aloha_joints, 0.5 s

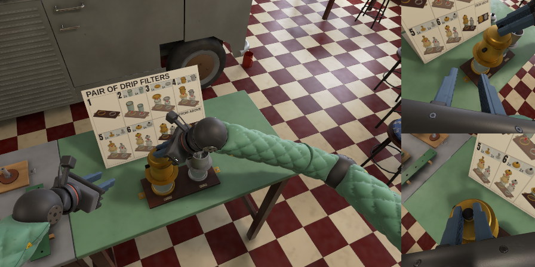R joints 59 8 -62 108 -135 76 23, 692 291 225, 37 62 -69, 86 -50 1, 16. L joints 56 99 -62 130 -79 31 -15, 611 450 249, 60 -51 -62, -65 -76 -1, 33. Torso joints 680. Base. Camera 178 324 945, 60 -19 -78, -23 -97 5
[0.973, 1.721, -1.086, 2.264, -1.377, 0.539, -0.267, 0.30, 1.034, 0.140, -1.084, 1.890, -2.357, 1.334, 0.403, 0.15, 0.680, 0.000, 0.000, 0.000]

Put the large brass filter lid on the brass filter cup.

[0.973, 1.721, -1.086, 2.264, -1.376, 0.539, -0.269, 0.30, 0.991, 0.162, -1.079, 1.917, -2.406, 1.254, 0.396, 0.37, 0.681, 0.000, 0.000, 0.000]
